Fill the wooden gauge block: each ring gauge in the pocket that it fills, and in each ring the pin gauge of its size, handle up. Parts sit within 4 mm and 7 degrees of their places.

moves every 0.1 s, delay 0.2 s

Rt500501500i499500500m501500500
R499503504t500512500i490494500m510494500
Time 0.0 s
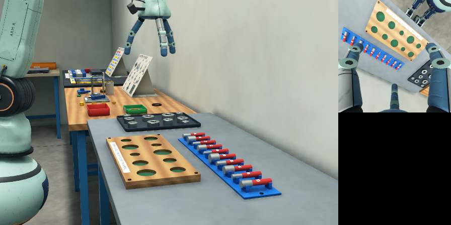C512 R489515535500600501466500594142t500418647i571541647m429541647e402457540

R498507511500501500500
R496512518500503500500t500510499i491495499m509495499
R494516524500504500500t500507499i491495499m509495499
R492522531500504500500t500506500i490495500m510495500
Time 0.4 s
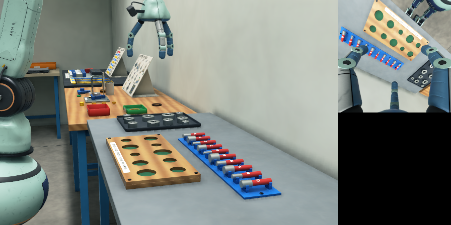C512 R489517538500600500467500594125t500429647i561535647m439535647e402457540

R491527538500505500500t500505500i490494500m510494500
R489530543500506500500t500506500i489494500m511494500
R488531544501506500500t500507500i490494500m510494500
R487531543501506500500t500508500i490494500m510494500
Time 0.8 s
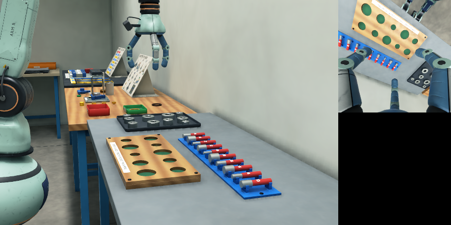C512 R485528552500600500474500597103t500437647i550529647m450529647e399456541

R485530542501506500500t500509500i490494500m510494500
R483531542501506500500t500509500i490494500m510494500
R482531541501506500500t500509500i491495500m509495500
R479532540501507500500t500511500i496497500m504497500
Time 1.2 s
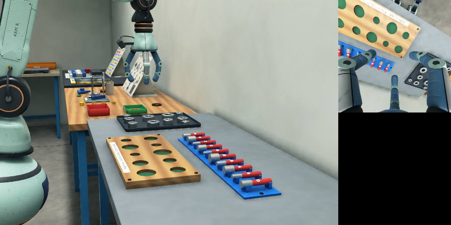C512 R479542571500600500483500599077t500447646i537522647m463522647e399456542

R476531538501507500500t500512500i497498500m503498500
R474531537501506500500t500501500
R474532536501506500500t500506499i488493497m512493497
R473532535501506500500t500505500i499500500m501500500
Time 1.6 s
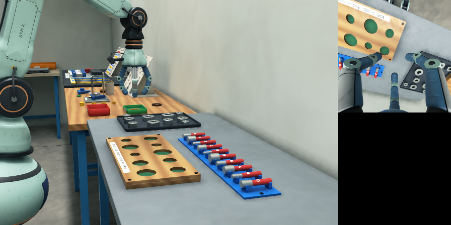C512 R469555589500600499493501600058t500461647i531518647m469518647e402457545

R472531535501506500500t500510498i492495497m508495497
R474528532501506500500t500502500i505503501m495503501
R478523525501505501500
R483519519501504501500
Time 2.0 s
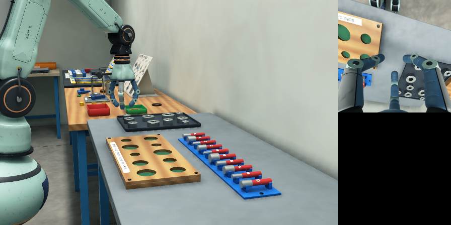C512 R456569604500600499502501600044t500467645i524514645m476514645e405459551

R487514514501503500500t500499501
R492508509
hold
hold
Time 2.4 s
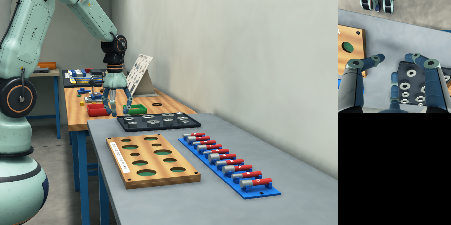C512 R449577612500600500508500600053t500465646i530517646m470517646e408460556

hold
R500500500 B501502499
B505508496
B510516493
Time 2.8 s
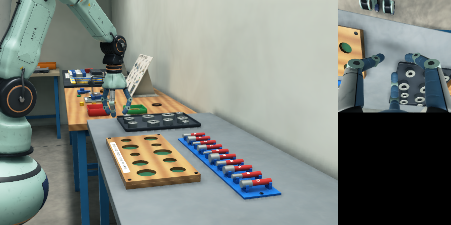C512 R449577612500600500508500600053t500465647i530517646m470517646e408461557

B515523490
B518528488
B519531487
B519531487
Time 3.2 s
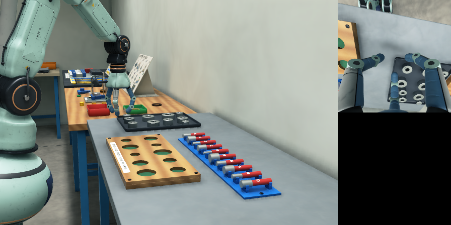C512 R453577619500600500510500599053t500465647i530517646m470517646e410461564

B519529487
B516525489
B512519491
B508512495
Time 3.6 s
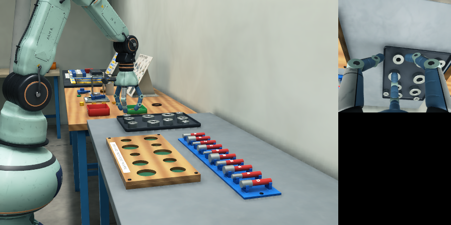C512 R459577632500600500514500599053t500465647i530517646m470517646e414461578

hold
hold
hold
hold
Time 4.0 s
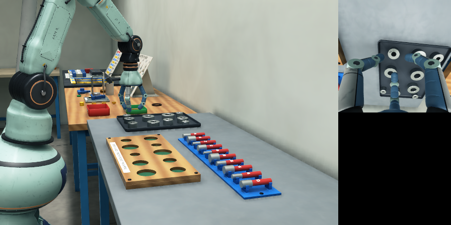C512 R462577637500600500516500599053t500465647i530517646m470517646e416461585

hold
hold
hold
hold
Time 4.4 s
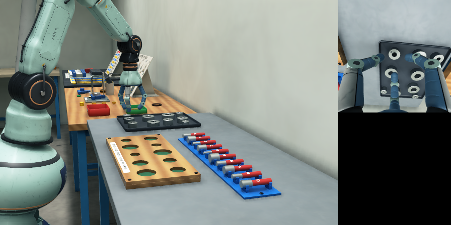C512 R462577636500600500515500599053t500465647i530517646m470517646e416461584

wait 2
R500505500
R501512500
R502521501
R502528501
R502527501
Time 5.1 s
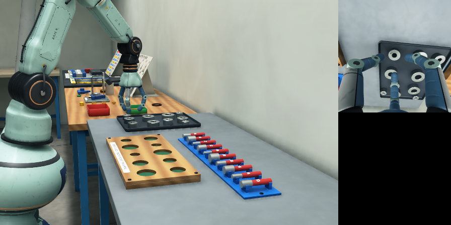C512 R462579636500600500515500599053t500465647i530517646m470517646e417461585

R501522501
R500516500
R500512499
R500506500
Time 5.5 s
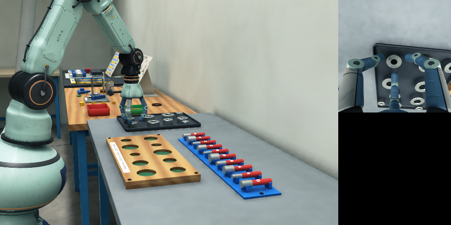C512 R462591637500600500516500599053t500465647i530517646m470517646e423465591

R500502500
hold
hold
Rt500506500i495497500m505497500
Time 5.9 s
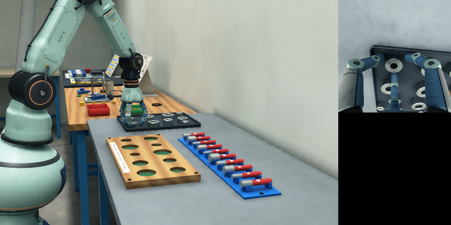C512 R462594636500600500516500599053t500465647i530517646m470517646e424466593

R500501500t500512500i490494500m510494500
R500502500t500506500i495497500m505497500
Rt500508497i490495497m510495497
Rt500515493i482490491m519489491
R500499500t500520491i477487487m524486487
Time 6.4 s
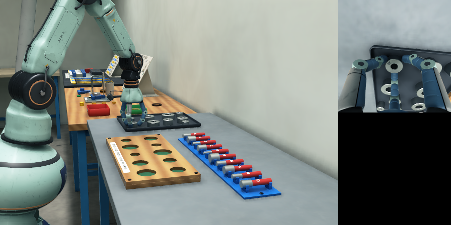C512 R462594636500600500516500599038t500473647i523513647m476514647e425466593

Rt500516493i480489489m521488489
R500497500i480489489
R500493500i480489490
R500487499
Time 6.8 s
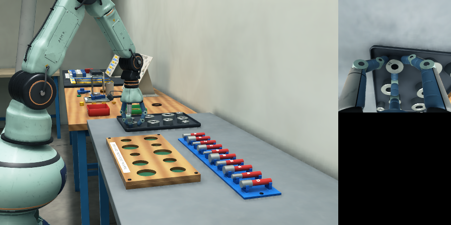C512 R462594636500600500516500599034t500476646i521512645m478513646e425466593

R502479493500502500500
R505474485500505500500t500517493i479488489m522487488
R511481469500509500500t500519491i476486486m525485485
R515492456500512500500t500521490i473485484m528484483
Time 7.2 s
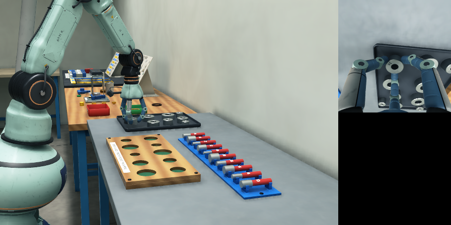C512 R463589635500600500517500599034t500476646i521512645m478513646e422464589

R517497450500514500500t500522489i472484483m529483482
R517498449499515500500
R517498448499515500500
R517498448499514500500
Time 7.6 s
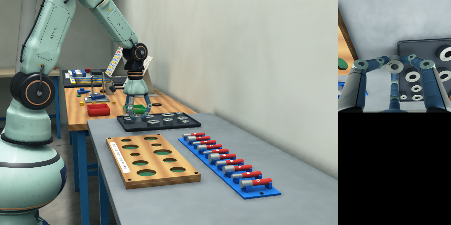C512 R469584618500600501533499594033t500476646i521512645m478512646e418461580

R518498448499514500500
R518498448499515500500
R517498448499515500500
R517498448499514500500
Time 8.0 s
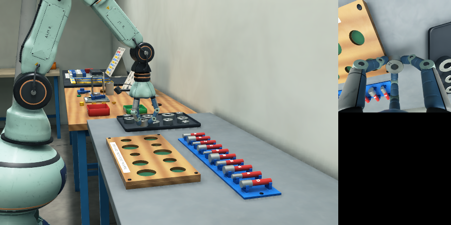C512 R477583595500600501553499585033t500476645i521512645m478512646e417459575

R518498448499514500500
R518498448499515500500i473486483m529484482
R518498448498515500500
R518498448498515500500
